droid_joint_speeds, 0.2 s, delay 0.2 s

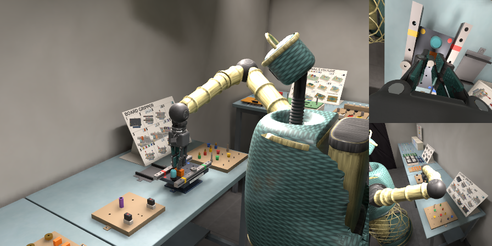R joints 120 36 68 126 -72 -74 -7, 556 -45 104, 0 0 -100, 100 -2 0, 17. Torso joints 574. Base. Camera -265 1153 783, 52 -79 -32, -83 -55 0

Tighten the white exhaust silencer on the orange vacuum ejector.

[0.18, -0.07, -0.20, 0.00, 0.10, 0.17, 1.87, 0.90, -0.001, 0.000, 0.000, 0.00]
